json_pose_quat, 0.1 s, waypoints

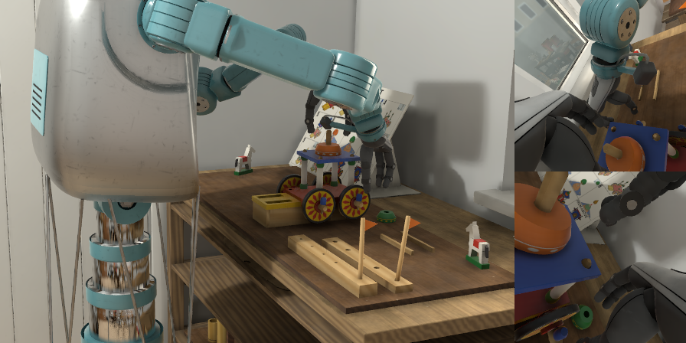R 563 -65 864, 0 -1 -100, 85 53 -1, 53, tips 15 13 124, 21 80 125, 4 81 125. L 491 24 978, 1 0 -100, -77 64 -1, 67, tips 15 -6 124, 21 -88 125, 4 -87 125. Base. Camera -366 -1599 1307, 38 90 -23, 92 -38 2
{"right": {"position": [0.563, -0.065, 0.864], "rotation": [0.000, -0.483, -0.875, 0.004], "gripper": 0.053, "thumb": [0.015, 0.013, 0.124], "index": [0.021, 0.080, 0.125], "middle": [0.004, 0.081, 0.125]}, "left": {"position": [0.491, 0.024, 0.978], "rotation": [0.004, -0.422, 0.907, -0.003], "gripper": 0.067, "thumb": [0.015, -0.006, 0.124], "index": [0.021, -0.088, 0.125], "middle": [0.004, -0.087, 0.125]}, "base": [0.000, 0.000, 0.000]}

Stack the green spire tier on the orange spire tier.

{"right": {"position": [0.602, -0.053, 0.828], "rotation": [-0.002, -0.428, -0.904, -0.001]}, "left": {"rotation": [0.000, -0.424, 0.906, -0.002], "thumb": [0.015, -0.005, 0.125], "index": [0.021, -0.087, 0.125]}, "base": [0.000, -0.001, 0.000]}
